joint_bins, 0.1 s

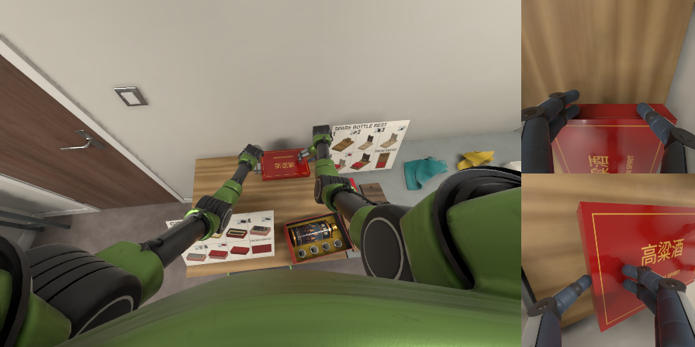R joints 15 30 52 -15 -78 -101, 619 -340 855, 1 42 -91, 3 91 42, 42, tips 0 -32 146, 12 28 146, -12 28 147. L joints -28 28 50 -13 -39 -151, 629 -69 842, 0 -10 -99, 99 -15 1, 80, tips 0 49 145, 12 -48 146, -12 -48 147. Torso joints 740. Base. Camera 101 -11 1727, 47 -6 -88, -13 -99 0

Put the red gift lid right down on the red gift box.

129 126 142 128 116 124 55 128 128 128 128 128 128 128 128 128 127 126 142 129 116 126 163 128 128 128 128 128 128 128 128 128 128 128 128 128
